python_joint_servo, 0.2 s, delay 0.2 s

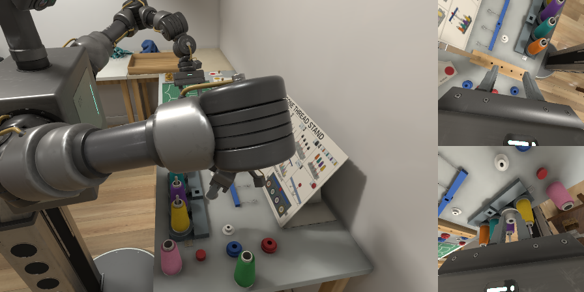R joints 113 28 -123 113 -51 32 -151, 417 -155 159, -35 22 -91, -54 -84 0, 21. L joints 120 54 -110 126 -57 22 -98, 439 232 243, 2 -42 -91, -100 -6 0, 52. Torso joints 698. Base. Camera 291 -661 675, 22 79 -57, 96 -27 1
right.servo_j([1.969, 0.484, -2.138, 1.976, -0.886, 0.564, -2.634])
right.gripper.move(0.021)
left.servo_j([2.087, 0.942, -1.923, 2.196, -1.003, 0.382, -1.711])
left.gripper.move(0.052)
torso.move(0.698)
base.move(0.000, 0.000, 0.000)

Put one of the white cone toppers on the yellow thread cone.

right.servo_j([2.062, 0.492, -2.058, 2.266, -0.858, 0.548, -2.512])
right.gripper.move(0.000)
left.servo_j([2.086, 0.940, -1.924, 2.194, -1.003, 0.381, -1.711])
